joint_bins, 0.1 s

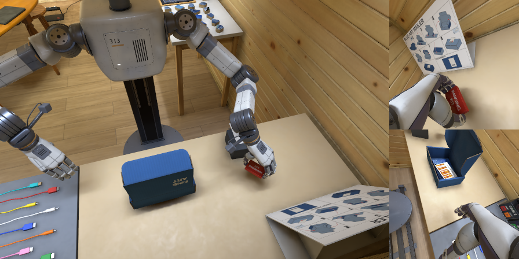R joints 48 73 -44 117 88 -83 2, 420 -314 958, -35 -13 -93, 72 60 -35, 96, tips 15 -12 123, 21 106 124, 4 106 125, -13 107 122, -28 103 103. L joints 40 44 -35 97 23 -90 62, 613 356 887, 0 0 -100, -81 -59 0, 66, tips 15 -8 124, 21 -89 126, 4 -88 125, -12 -88 122, -28 -86 109. Torso joints 687. Base. Camera 919 12 1646, -58 18 -80, 28 96 2

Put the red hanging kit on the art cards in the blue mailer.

128 128 128 128 128 128 128 255 128 128 128 128 128 128 128 128 128 128 128 128 128 128 128 129 130 127 140 132 122 128 135 128 128 128 128 128 128 128 128 128 128 128 128 128 128 128 128 128 128 128
